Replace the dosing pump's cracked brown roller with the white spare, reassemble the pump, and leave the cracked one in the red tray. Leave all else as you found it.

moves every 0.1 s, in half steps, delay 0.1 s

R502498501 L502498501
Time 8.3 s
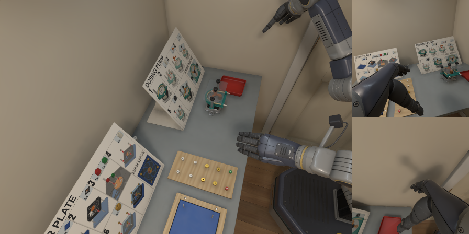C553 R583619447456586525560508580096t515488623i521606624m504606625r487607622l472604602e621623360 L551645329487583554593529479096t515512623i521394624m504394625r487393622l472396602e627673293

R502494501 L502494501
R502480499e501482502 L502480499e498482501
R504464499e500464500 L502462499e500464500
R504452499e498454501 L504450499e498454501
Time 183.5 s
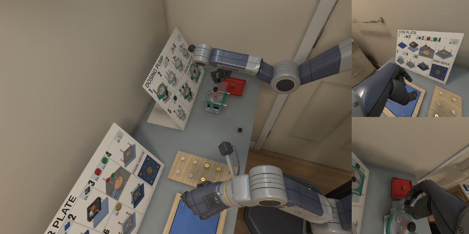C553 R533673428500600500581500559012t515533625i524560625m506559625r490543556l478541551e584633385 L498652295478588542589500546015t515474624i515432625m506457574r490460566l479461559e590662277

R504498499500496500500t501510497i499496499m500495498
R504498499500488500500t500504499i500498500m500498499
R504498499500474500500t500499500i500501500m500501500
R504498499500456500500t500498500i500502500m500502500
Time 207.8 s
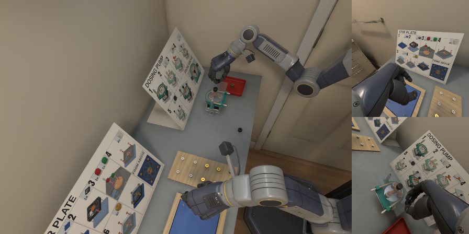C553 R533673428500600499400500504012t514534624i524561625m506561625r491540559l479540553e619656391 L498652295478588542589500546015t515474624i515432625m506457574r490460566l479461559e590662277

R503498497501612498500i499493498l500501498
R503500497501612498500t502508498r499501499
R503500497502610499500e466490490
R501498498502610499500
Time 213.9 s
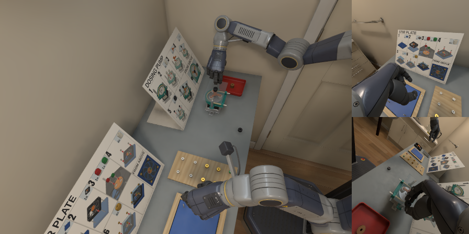C553 R533673428500600500463500407012t513532624i524557626m506560625r490540564l479540557e600632413 L498652295478588542589500546015t515474624i515432625m506457574r490460566l479461559e590662277

R503498497500610500500t504517495r500500497
R503498497500612500500r500500497l500501498
R503500497500612500500t505517495r500500497l500500498
R503500497499610498500
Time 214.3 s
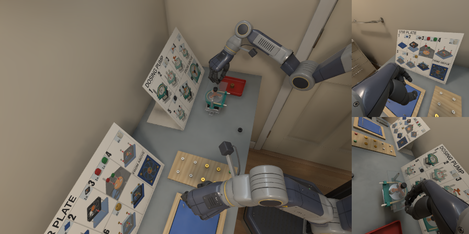C553 R533674428500600500407500463011t513533624i525558626m507561625r490540560l479540554e612650402 L498652295478588542589500546015t515474624i515432625m506457574r490460566l479461559e590662277

R503500497499610498500t506516495i497490496m499490496r500501497l500501498
R503500497502612499500
R505500495502612499500
R505500495501610498500t505515495i498488496r499501499l500501499
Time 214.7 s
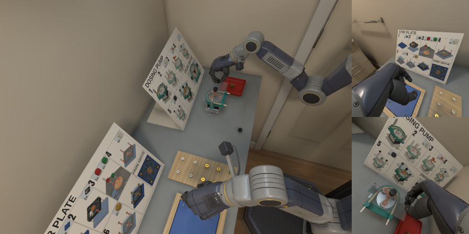C553 R533674428500600499410500544011t514534624i524559626m506561625r490541557l479541552e619657389 L498652295478588542589500546015t515474624i515432625m506457574r490460566l479461559e590662277

R503500497501610498500e464490491
R503500497501612498500
R503500497501612498500i496487496r500501499l500500499
R504500499499612498500
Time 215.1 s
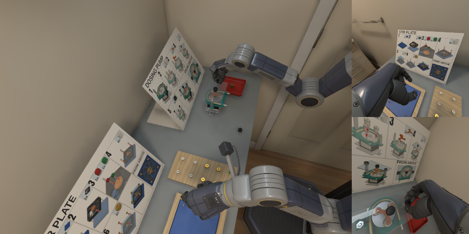C553 R533674428499600500471500596010t514535624i526558626m506561626r490542557l478542551e613656385 L498652295478588542589500546015t515474624i515432625m506457574r490460566l479461559e590662277

R504498499499614498500
R506498498499614496500
R508500498499612496500t508515495i497491496m500489495r500501500
R505498497499604496500
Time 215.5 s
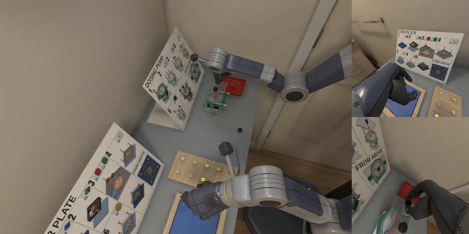C553 R533674429498600500560501580010t514533624i525555626m506560625r490542556l478542551e590641384 L498652295477588542589500546015t515474624i515432625m506457574r490460566l479461559e590662277

R507498494499566496500
R508496490499524496500t505516495i498494498m499489495
R510496489
Rt498513496i498496499m499488495 L505498497500500500500
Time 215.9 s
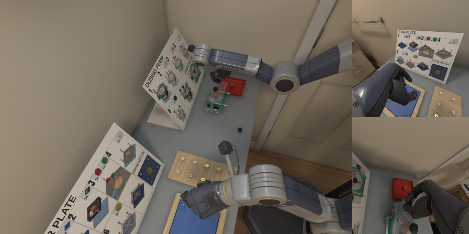C553 R532674429499600501581500559006t521536624i524553625m506560625r490543556l478542551e584634385 L498652296478588542589500546015t515474624i515432625m506457574r490460566l479461559e590662277

R503496497500500500500
Rt495512496i498496498
R504496493
hold
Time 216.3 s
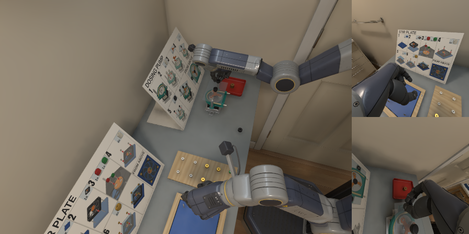C553 R532674430498600502581500559006t520535624i523552624m506560625r490543556l478542551e584633385 L499652295478588542589500546015t515474624i515432625m506457574r490460566l479461559e590662277

R504498499500500500500t495513496i500498499
hold
hold
Rt495514495
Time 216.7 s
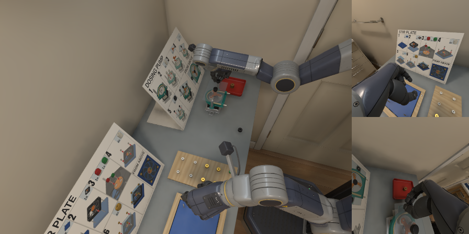C553 R532674430498600502581501558006t519535624i523552624m506559625r490543556l478542551e584633385 L498652295478588542589500546015t515474624i515432625m506457574r490460566l479461559e590662277

hold
R502498499500500500500t494514495i499500500 L502498499
hold
R504498499
Rt494514495i501500500
Rt494512496m500491496
R506498492497498497500t498505498i500501500m500496498
R508498483495498495500t501500500m500501500
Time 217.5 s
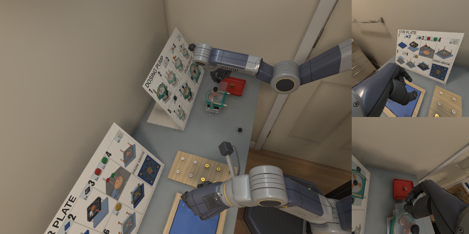C553 R532674430498600502582501558006t518534624i523552624m506559625r490543556l478542551e584633385 L498652295478588542589500546015t515474624i515432625m506457574r490460566l479461559e589662277

R508498483t500499500i499502500m500502500
R507498488497498497500t498497500i499502500m500503500
R506496490t497496500i499502500m500504500
Rt495491500i500512500m500508500r500498503l500499503
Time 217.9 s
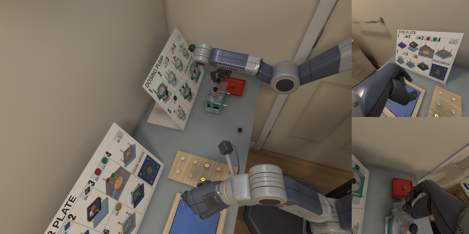C553 R533674429499600501582500558012t521532625i523556625m506562625r490543556l478542551e584633385 L498652296478588542589500546015t515474624i515432625m506457574r490460566l479461559e589662277

R504486493499494498500t495491499i500514499m500506500r500497504
R500474494500488500500t496495500i501513500r500500505l501498506e495500481
R504470491500478500500t498500500i501504500r500499504l500499504e501512467
R510474483500468500500i501499501r500500502l500500503e516528467
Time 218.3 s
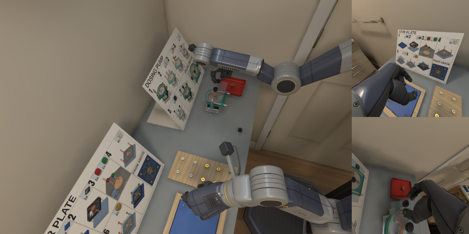C553 R533670428500600500578500563033t515522624i523572625m506569625r490541561l478540555e584635381 L499652295478588542589500546015t515474624i515432625m506457574r490460566l479461559e589662277

R517482477500462500500r500500502l500500502e529538476
R517490473500460500500r500500502
R517496471500462500500r500500502
R517500471499462498500r500500502l501500501
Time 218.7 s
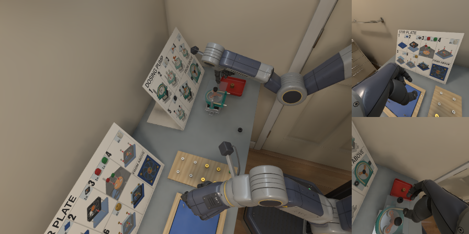C553 R536667422499600500557500582030t515524624i524570626m506569625r490541564l478540558e592644376 L498652295478588542589500546015t515474624i515432625m506457574r490460566l479461559e590662277

R517502471499462498500r500500502
R519504470500462500500
R519506470500462500500l500499501
R517506471500462500500
